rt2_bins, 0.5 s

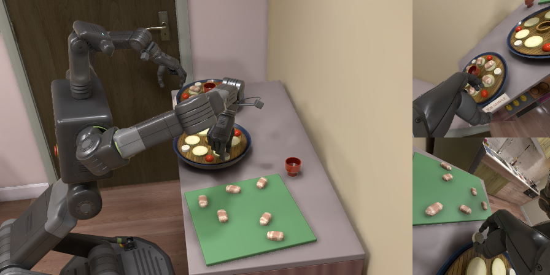R 459 -189 83, -1 0 -100, -69 -73 0, 14, tips 15 26 124, 15 66 125, 6 43 70, -10 41 62, -22 40 56. L 402 296 118, -1 0 -100, -97 26 0, 62, tips 15 -8 124, 24 -85 126, 6 -86 126, -10 -40 66, -22 -39 60. Base. Camera 54 -1394 1063, 22 78 -58, 95 -31 -5

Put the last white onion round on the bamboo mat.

0 171 174 109 127 129 98 255 128 128 128 128 128 128 128 128 128 128 128 128 128 128 128 128 128 128 128 128 128 89 128 128 128 128 128 128 128 128 128 128 128 128 128 128 128 128 128 128
